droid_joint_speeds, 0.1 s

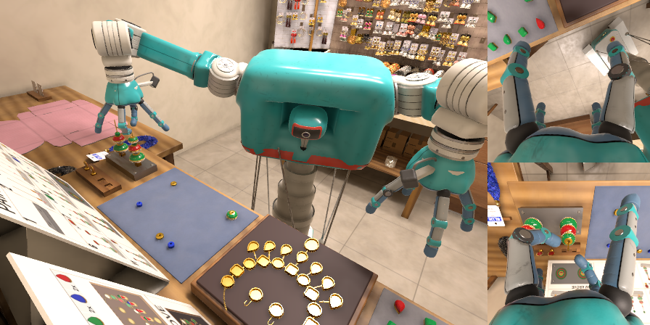R joints 69 107 -47 119 113 -95 15, 348 -431 123, 1 1 -100, 94 34 1, 32, tips 0 -24 111, 87 0 116, 0 21 111, -80 0 119. L joints 92 55 -58 94 -81 105 -28, 485 202 120, -1 0 -100, 0 -100 0, 126, tips 0 73 123, 73 0 123, 0 -73 123, -73 0 123. Torso joints 314. Base. Camera 893 -3 431, -83 -20 -53, -25 97 3

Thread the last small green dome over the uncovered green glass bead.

[0.31, -0.50, 0.20, -0.14, 0.01, -0.46, 0.38, 0.73, 0.000, 0.000, 0.000, 0.009, 0.000, -0.013, 0.000, 0.010, -0.002, 0.000, 0.000, 0.000, 0.00, -0.01, -0.01, -0.02, -0.01, 0.00, -0.01, 0.00, 0.000, 0.000, 0.000, 0.000, 0.000, 0.000, 0.000, 0.000, 0.000, 0.000, 0.000, 0.000, 0.000, 0.000, 0.000, 0.00]
